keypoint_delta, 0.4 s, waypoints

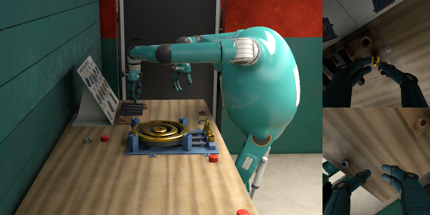R 106 513 2097, -2 100 3, -78 -4 63, 24, tips 0 -21 146, 12 20 146, -12 19 147. L -136 557 2103, 0 100 0, 49 0 87, 18, tips 0 18 145, 12 -17 147, -12 -18 146. Base. Camera 628, 0 28 96, 100 0 0

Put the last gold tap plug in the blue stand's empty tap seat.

R500500500503500497496500502t500500500i500500500m500500500 L500517500493499489506499513t500492500i500508500m500506500
